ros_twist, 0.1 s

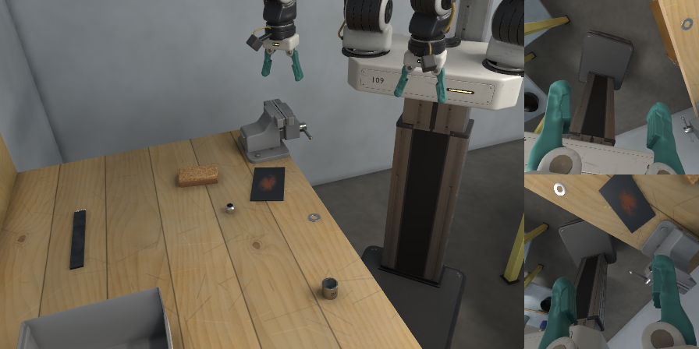R 336 -294 330, 0 0 -100, 0 -100 0, 72. L 340 26 330, 0 0 -100, 0 -100 0, 72. Camera 1264 187 742, -71 -43 -55, -48 88 -6

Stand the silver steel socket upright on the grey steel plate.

right_twist: {linear: {x: 0.003, y: -0.003, z: 0.002}, angular: {x: 0.00, y: 0.00, z: 0.00}}
right_gripper: {position: 0.072}
left_twist: {linear: {x: 0.003, y: -0.002, z: 0.003}, angular: {x: 0.00, y: 0.00, z: 0.00}}
left_gripper: {position: 0.072}
